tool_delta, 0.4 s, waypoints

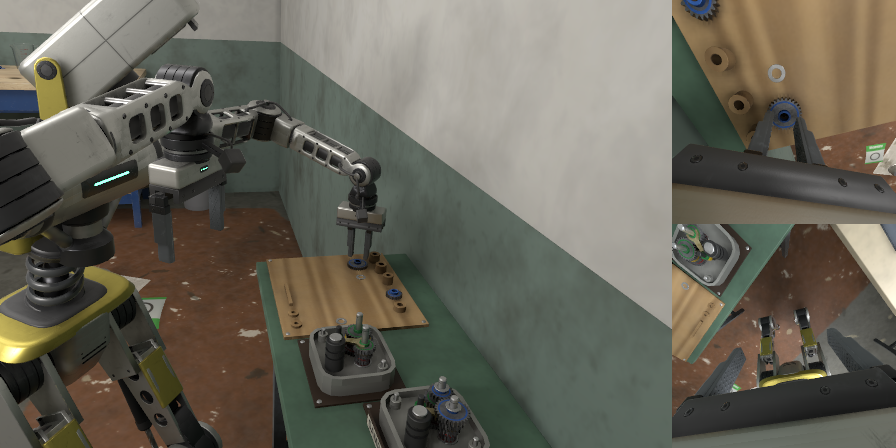R -189 333 690, 0 100 0, -37 0 -93, 110. L 88 583 1163, 0 100 0, -96 0 29, 28. Base. Camera 621, 2 40 92, 100 -5 0

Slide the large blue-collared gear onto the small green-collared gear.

L500500515499500500500 B499500500
